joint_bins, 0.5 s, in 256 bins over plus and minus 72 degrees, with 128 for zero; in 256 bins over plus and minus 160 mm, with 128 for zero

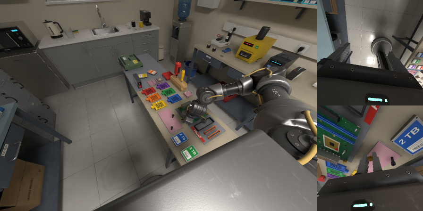R joints 76 60 -110 122 -52 -34 92, 423 -347 64, 28 6 -96, -74 65 -18, 14. L joints -30 139 34 103 -73 38 136, 477 416 438, 0 0 -100, 0 -100 0, 110. Torso joints 872. Base. Camera 121 -30 704, 59 -25 -77, -39 -92 0

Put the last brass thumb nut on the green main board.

120 135 125 133 159 112 47 22 128 128 128 128 128 128 128 255 128 128 128 128
